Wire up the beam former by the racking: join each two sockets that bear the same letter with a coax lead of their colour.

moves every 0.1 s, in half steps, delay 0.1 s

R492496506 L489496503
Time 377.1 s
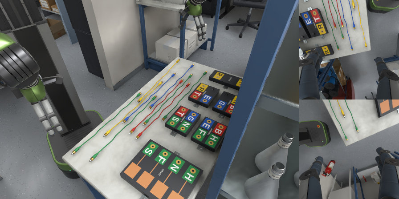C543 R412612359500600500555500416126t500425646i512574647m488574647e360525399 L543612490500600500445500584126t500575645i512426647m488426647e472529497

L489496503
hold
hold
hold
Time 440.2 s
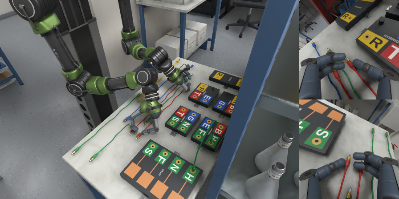C543 R476667379452564440412464531015t500484628i512516629m488516629e406644440 L540667458566566536515536408014t500516628i512485630m488484629e461645529

R500522500 L499522502t500502502i500499501m500499501
R498516499 L500516500
R498510501 L498510501
hold
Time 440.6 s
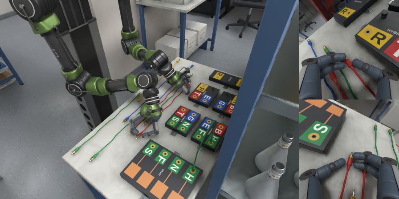C543 R476671379452564440412464532015t500484628i512516630m488516631e405644440 L540671459566566536515535408013t500515628i512485630m488485630e460645530

R498506501 Lt500503502
Rt500498502
hold
Rt500497503 Lt500504503
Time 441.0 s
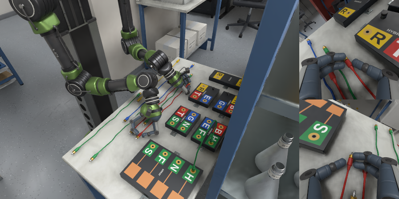C543 R477671379452564439412465532014t500485628i512516630m488516631e405644440 L540671458566566535515535407013t500515628i512485630m488484630e461645530

Rt500503502i500495500m500495500 Lt500498502i500505500m500505500
Lt500497502
Rt500504501m500495500
Rt500504501i500495500m500495500 Lt500503501i500505500m500499500
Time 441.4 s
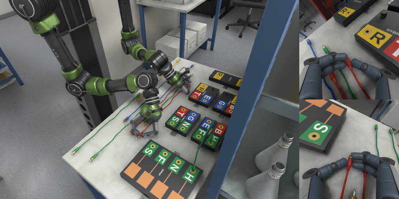C543 R477671379452564440412465532008t500488629i512512630m488513631e405644440 L540671458566566535515535407008t500512629i512488630m488486631e461645530

Rt500504500i500495500m500495500 Li500505500m500499500
Rt500499500m500499500 Li500505500
Ri500495500 Lt500501501i500499500
Rt500505497i500498499m500496498 Lt500493497i500504497m500506498
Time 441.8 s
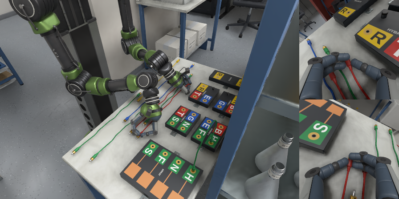C543 R476671379452564440412464532003t500490630i512507630m488513631e406644440 L540671459566566536515535408005t500512628i512493631m488486630e461645530

Rt500514491i500493495m500490495 Lt500486491i500510493m500512494
Rt500520485i500488491m500484491 Lt500481486i500515490m500517491
R498500501i500488491m500482489 L498500501t500487490i500511493
R498492501t500515489m500480488 L498494501t500488493i500509495m500519490
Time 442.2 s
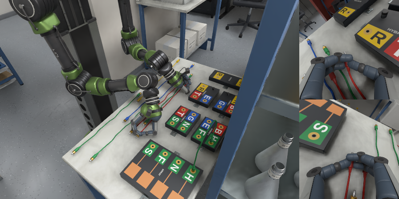C543 R477671379452564440412464532000t500496625i512501627m488514630e406644440 L540671459566566536515535408000t500505624i512500626m488486630e461645530

R499480502501502496500t500514491i500492495 L500484500498496501500m500520489
R502464501505508491500t500512492i500493496m500480489 L501470498491490501500
R511450499507514483500t500509495i500496498m500483491 L504456495482480505500t500490494i500506496m500517490
R519440500510522476500t500506497i500499499m500486492 L507448492475474507500t500493497i500504498m500515492
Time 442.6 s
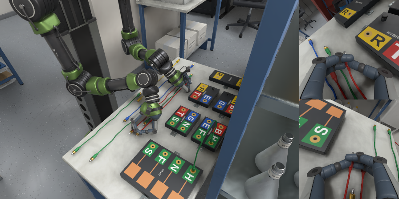C543 R477668379452566442412466533000t500496626i512500627m488514631e406644440 L540669458564567536517533407000t500505625i512501626m488487630e461645529

R530436499511526470500t500504499i500501500m500488494 L513442485470468510500t500497500i500501500m500512494
R540434500512528468500i500500499m500488493 L517440480468466509500m500511494
R550436501512528468500i500499499 L521438473466464508500i500501499
R556440501512528468500 L525442468466466508500t500495498i500503498m500512492
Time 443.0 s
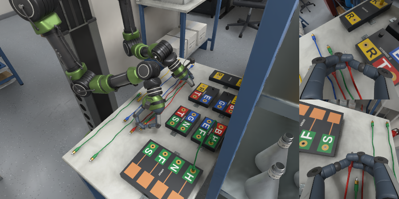C543 R482658379457577453413478544000t500495627i512503628m488513631e413643437 L542659456554576535533519407000t500507627i512500628m488488631e464644523

R562446502512526468500 L528444465466466508500
R565452501512526468500 L528448463466466508500
R568456502510526467500 L529452459464466508500
R568460502511526466500 L532458457465466506500
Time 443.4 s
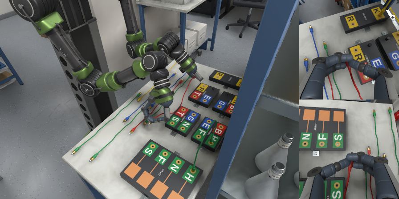C543 R493649380465587465418490556000t500495627i512503628m488513631e423639433 L546651449544585529550503413000t500507627i512500628m488488631e470643514

R570464503509524465500 L535462454463468505500
R572468503509524463500 L536466452463468505500
R575472502509524463500 L536468452463470505500
R575476502509524463500t500504499m500487492 L536472450463470505500
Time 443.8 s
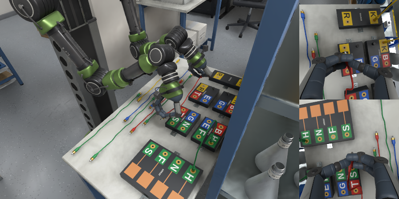C543 R505644380479594474426502567000t500495627i512503628m488513631e432635430 L552645441536591518565488425000t500507627i512500628m488488631e477640507

R575478502509522463500 L536474450461470505500t500496499m500513492
R575482502509520463500 L537478449461470505500
R574484504509520463500 L537482449458472506500
R574488504510520461500 L539486449458472506500
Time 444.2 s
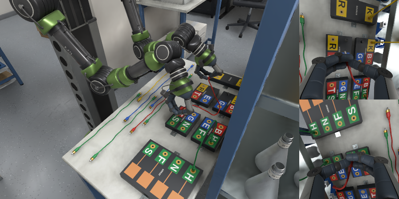C543 R518641380496598481436512576000t500495628i512503628m488513631e438632428 L558641433532595503578476442000t500507627i512500628m488488631e482637501

R576490505508518461500 L539490449458474506500t500495499m500513491
R577494503509516459500 L539494449459474504500
R577498503509516459500 L537498449458476506500t500494498i500504498m500514490
R575502502510514459500t500504499m500487491 L537504447458476506500t500495499i500503498m500513491
